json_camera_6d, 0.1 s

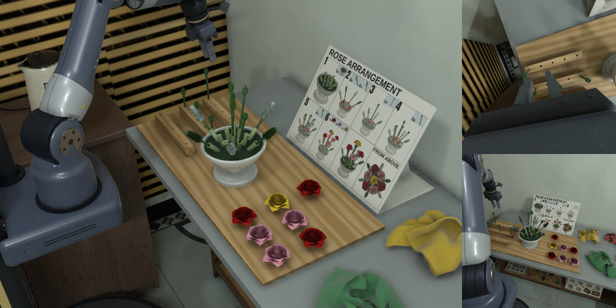R -64 -297 1790, 24 74 63, 48 48 -74, 29. Base. Camera 1841, -6 -81 -58
{"arm": {"position": [-0.064, -0.297, 1.790], "rotation": [0.844, -0.481, 0.237, 0.478, 0.476, -0.738], "gripper": 0.029}, "base": [0.000, 0.000, 0.000]}

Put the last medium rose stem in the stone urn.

{"arm": {"position": [-0.078, -0.303, 1.825], "rotation": [0.844, -0.487, 0.225, 0.477, 0.488, -0.731], "gripper": 0.029}, "base": [0.000, 0.000, 0.000]}
